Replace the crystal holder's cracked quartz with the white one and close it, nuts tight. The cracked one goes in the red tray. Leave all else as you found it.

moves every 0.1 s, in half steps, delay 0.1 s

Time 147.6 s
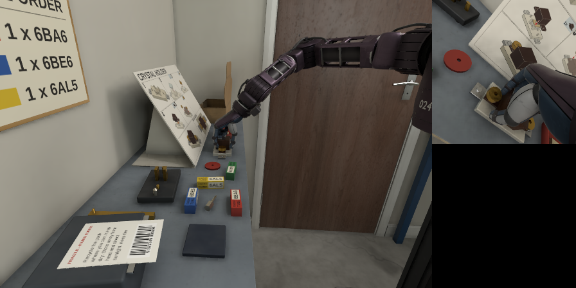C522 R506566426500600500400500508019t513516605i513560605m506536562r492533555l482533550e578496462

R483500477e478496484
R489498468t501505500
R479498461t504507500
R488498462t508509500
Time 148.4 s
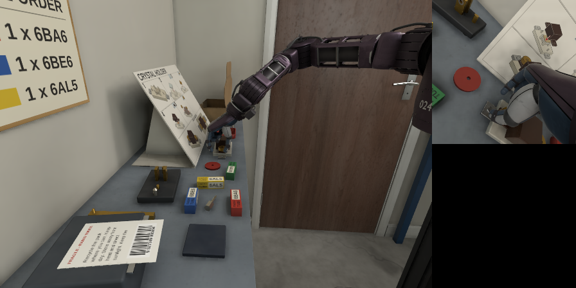C522 R506566417500600500400500508015t515521604i513561605m506536562r492533555l482533550e576497461

R519498521t497495501
R497500525
R497502535e515492513
R498500537i498498499
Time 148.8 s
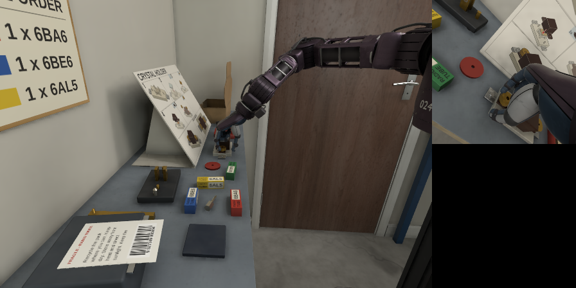C522 R509565421500600500400500507020t513518605i514564606m506536562r492533555l482533550e579496463

R485500528i498495499
R470498511i499494499
R457498499i500498500
R463498489
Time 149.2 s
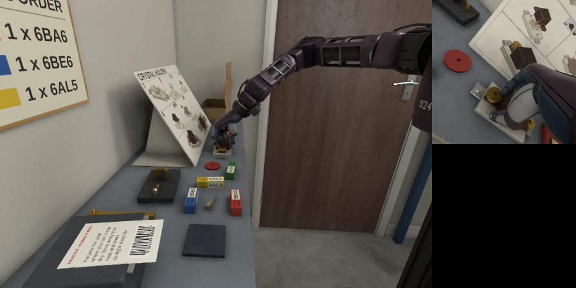C522 R506565426500600500400500508019t513516605i512560605m506536562r492533555l482533550e578496462

R483500477t499501499i500501500
R489498468i500501500
R479498461t503507499
R488498462t508509500
